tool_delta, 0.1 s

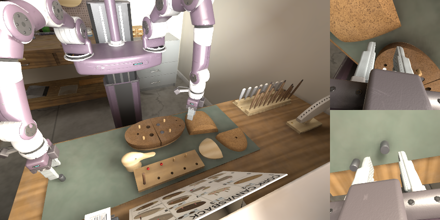R -392 552 280, 0 100 0, 37 0 -93, 44. L 155 522 570, 0 100 0, -41 0 -91, 33. Base. Camera 644, 3 65 76, 100 -4 0

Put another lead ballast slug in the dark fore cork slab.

R501500523500500500500 L500500500 B500500500
